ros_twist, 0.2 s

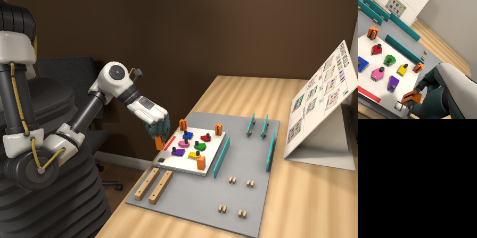R 248 -367 115, 1 0 -100, 35 -94 1, 6, tips 15 31 124, 16 61 125, 7 45 63, -10 42 56, -22 42 51. Base. Camera -186 -914 559, 60 63 -49, 68 -73 -10

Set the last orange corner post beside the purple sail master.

twist: {linear: {x: -0.022, y: 0.004, z: -0.109}, angular: {x: 0.00, y: 0.00, z: 0.00}}
gripper: {position: 0.000}
thumb: {thumb_x: 0.000, thumb_y: 0.000, thumb_z: 0.000}
index: {index_x: 0.000, index_y: 0.000, index_z: 0.000}
middle: {middle_x: 0.000, middle_y: 0.000, middle_z: 0.000}
ring: {ring_x: 0.000, ring_y: 0.000, ring_z: 0.000}
little: {little_x: 0.000, little_y: 0.000, little_z: 0.000}
cmd_vel: {linear: {x: 0.000, y: 0.000}, angular: {z: 0.00}}
